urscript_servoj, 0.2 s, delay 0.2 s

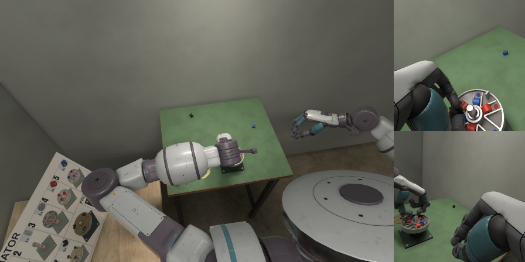R joints 51 76 -21 126 108 -46 -3, 564 -222 185, -8 50 -86, 75 60 28, 0, tips 20 51 153, 30 65 154, 5 64 154. L joints 96 50 -79 139 40 -89 91, 566 76 86, 0 -14 -99, -100 -7 1, 4, tips 24 -40 134, 27 -75 135, 9 -54 89. Torso joints 428. Base. Camera 45 285 1029, 58 -8 -81, -13 -99 0
servoj([0.8817, 1.3274, -0.3744, 2.1975, 1.8851, -0.7975, -0.0471]) # right
rq_move(255) # right
set_thumb([0.020, 0.051, 0.153]) # right
set_index([0.030, 0.065, 0.154]) # right
set_middle([0.005, 0.064, 0.154]) # right
servoj([1.6813, 0.8749, -1.3752, 2.4196, 0.7001, -1.5539, 1.5912]) # left
rq_move(246) # left
set_thumb([0.024, -0.040, 0.134]) # left
set_index([0.027, -0.075, 0.135]) # left
set_middle([0.009, -0.054, 0.089]) # left
set_torso([0.428])
set_base([0.000, 0.000, 0.0000])

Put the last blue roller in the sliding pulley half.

set_thumb([0.021, 0.054, 0.152]) # right
set_index([0.030, 0.062, 0.154]) # right
set_middle([0.006, 0.063, 0.154]) # right
servoj([1.7013, 0.8730, -1.3496, 2.4259, 0.7401, -1.5746, 1.5844]) # left
rq_move(247) # left
set_thumb([0.024, -0.041, 0.133]) # left
set_middle([0.009, -0.055, 0.093]) # left
set_base([0.000, 0.000, -0.0003])
